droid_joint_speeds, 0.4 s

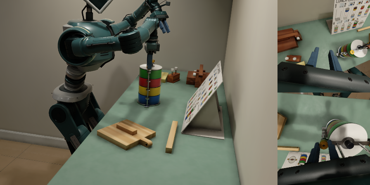R joints 102 25 -83 111 -75 98 -109, 363 -49 225, -1 -1 -100, -28 96 0, 25. L joints 117 79 -75 121 -74 87 18, 399 285 362, 52 -30 -80, -50 -87 0, 30. Torso joints 390. Base. Camera 602 -1523 590, -18 93 -32, 98 20 4

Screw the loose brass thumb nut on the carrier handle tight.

[0.13, 0.00, -0.14, -0.01, 0.08, -0.11, 2.02, 0.87, 0.00, 0.00, 0.00, 0.00, 0.00, 0.00, 0.00, 0.73, 0.000, 0.000, 0.000, 0.000]
